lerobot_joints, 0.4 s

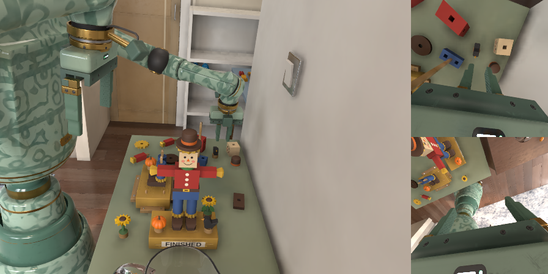R joints 125 57 -94 121 -107 125 -159, 361 -243 394, -9 0 -100, 0 -100 0, 110. L joints 69 25 -63 58 93 -114 -12, 590 265 105, -2 13 -99, 98 21 0, 26. Torso joints 340. Base. Camera 604 -717 635, -7 88 -48, 99 12 8
{"right_j1.pos": 124.5, "right_j2.pos": 57.2, "right_j3.pos": -94.1, "right_j4.pos": 120.9, "right_j5.pos": -106.6, "right_j6.pos": 125.5, "right_j7.pos": -158.6, "right_grip.pos": 100, "left_j1.pos": 69.0, "left_j2.pos": 24.8, "left_j3.pos": -62.8, "left_j4.pos": 58.3, "left_j5.pos": 92.8, "left_j6.pos": -114.1, "left_j7.pos": -12.3, "left_grip.pos": 24, "t1.pos": 339.7, "forward.pos": 0.0, "left.pos": 0.0, "turn_left.pos": 0.0}

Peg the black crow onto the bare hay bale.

{"right_j1.pos": 124.5, "right_j2.pos": 57.3, "right_j3.pos": -94.2, "right_j4.pos": 120.9, "right_j5.pos": -106.7, "right_j6.pos": 125.5, "right_j7.pos": -158.6, "right_grip.pos": 100, "left_j1.pos": 64.7, "left_j2.pos": 28.3, "left_j3.pos": -62.8, "left_j4.pos": 62.3, "left_j5.pos": 90.1, "left_j6.pos": -110.3, "left_j7.pos": -13.5, "left_grip.pos": 24, "t1.pos": 339.6, "forward.pos": 0.0, "left.pos": -0.1, "turn_left.pos": 0.0}
